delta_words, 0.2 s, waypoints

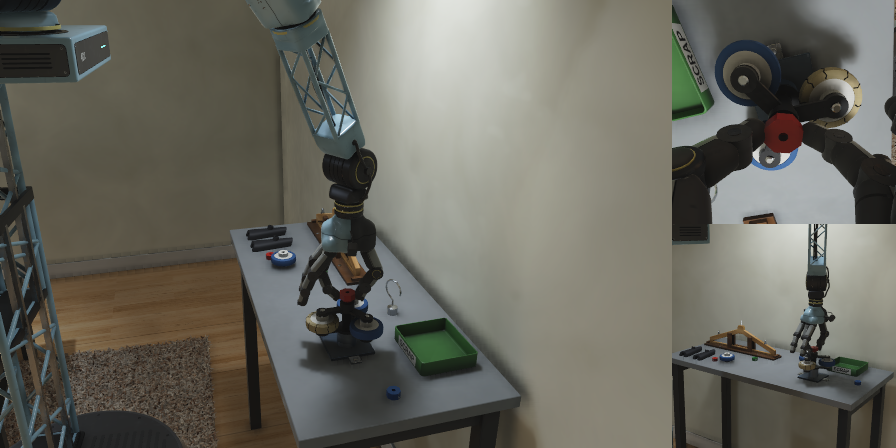R 30 605 1108, 0 100 -1, -100 0 -1, 28, tips 0 -27 176, 30 95 176, 0 24 178, -30 95 176. Camera 743, 0 38 93, 100 -1 0

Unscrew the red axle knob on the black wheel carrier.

R left 1 up 2 ccw 23 close 16t500514495i500501499m500479492r500500499
